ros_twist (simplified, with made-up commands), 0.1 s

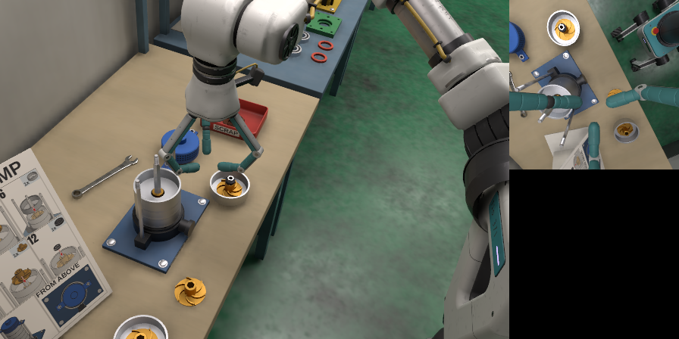R 499 -93 996, 0 -1 -100, -44 90 -1, 35, tips 0 -24 168, 21 12 168, -21 12 167. Base. Camera 328 430 1573, 12 -69 -71, -95 -29 12

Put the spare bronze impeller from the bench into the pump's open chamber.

twist: {linear: {x: -0.014, y: 0.123, z: -0.190}, angular: {x: 0.00, y: 0.00, z: 0.00}}
gripper: {position: 0.035}
thumb: {thumb_x: 0.000, thumb_y: 0.000, thumb_z: 0.000}
index: {index_x: 0.000, index_y: 0.000, index_z: 0.000}
middle: {middle_x: 0.000, middle_y: 0.000, middle_z: 0.000}
cmd_vel: {linear: {x: 0.000, y: 0.000}, angular: {z: 0.00}}
